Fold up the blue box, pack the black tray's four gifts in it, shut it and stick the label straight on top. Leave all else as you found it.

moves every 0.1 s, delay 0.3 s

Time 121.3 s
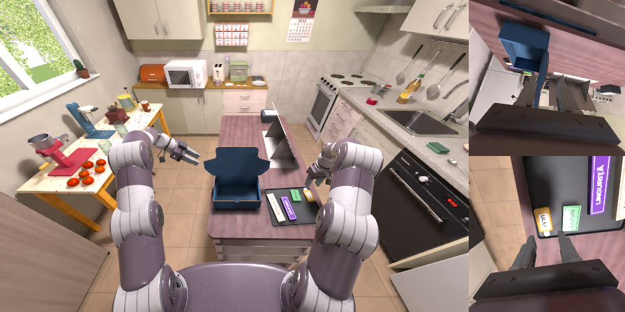C544 R604667369500600501401500489044e578571316 L459640388573568506492500600040e434574323

R483497499500504500500
R474496498499506500500
R469495498499507500500
R471496499499507500500
R477497499500506501500
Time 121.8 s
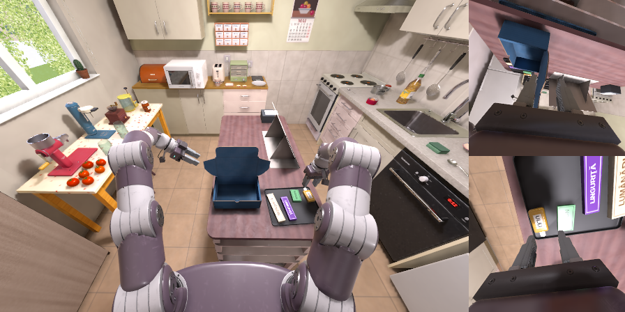C544 R599667369500600501400500493044e576570316 L459640388573568506492500600040e434574323

R487501499500503501500
R496505499
hold
hold
R500499499
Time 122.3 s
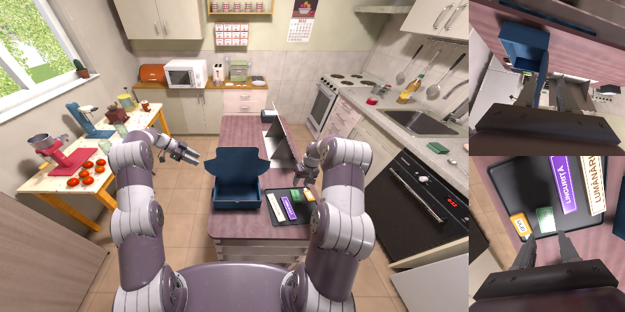C544 R588666369500600500400500503044e569567316 L459640388573568506492500600040e434574324

hold
R501499499
R508498499500498500500
R517497499500496500500
R526497499501494500500
R531496499501493499500
R529496500501493499500
